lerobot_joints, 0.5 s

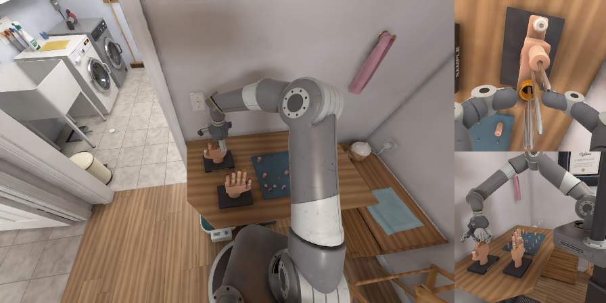R joints -18 47 35 89 -49 62 7, 521 413 170, 2 2 -100, 77 64 3, 27, tips 0 -27 158, 30 121 160, 0 24 160, -30 124 158. Torso joints 859. Base. Head 20 54. Camera 9 182 879, 55 20 -81, 34 -94 0
{"j1.pos": -18.0, "j2.pos": 46.7, "j3.pos": 35.2, "j4.pos": 88.8, "j5.pos": -48.8, "j6.pos": 62.2, "j7.pos": 7.2, "grip.pos": 18, "thumb_x.pos": 0.0, "thumb_y.pos": -26.9, "thumb_z.pos": 157.6, "index_x.pos": 30.3, "index_y.pos": 120.8, "index_z.pos": 160.2, "middle_x.pos": 0.0, "middle_y.pos": 23.6, "middle_z.pos": 159.9, "ring_x.pos": -30.3, "ring_y.pos": 123.7, "ring_z.pos": 157.9, "t1.pos": 859.3, "forward.pos": 0.0, "left.pos": 0.0, "turn_left.pos": 0.0, "pan.pos": 20.0, "tilt.pos": 54.0}

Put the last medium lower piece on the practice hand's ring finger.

{"j1.pos": -15.0, "j2.pos": 39.8, "j3.pos": 37.0, "j4.pos": 87.6, "j5.pos": -46.0, "j6.pos": 70.8, "j7.pos": 0.3, "grip.pos": 18, "thumb_x.pos": 0.0, "thumb_y.pos": -26.8, "thumb_z.pos": 157.7, "index_x.pos": 30.3, "index_y.pos": 124.7, "index_z.pos": 156.8, "middle_x.pos": 0.0, "middle_y.pos": 24.5, "middle_z.pos": 159.9, "ring_x.pos": -30.3, "ring_y.pos": 125.7, "ring_z.pos": 155.7, "t1.pos": 859.2, "forward.pos": 0.0, "left.pos": 0.0, "turn_left.pos": 0.0, "pan.pos": 20.0, "tilt.pos": 54.0}
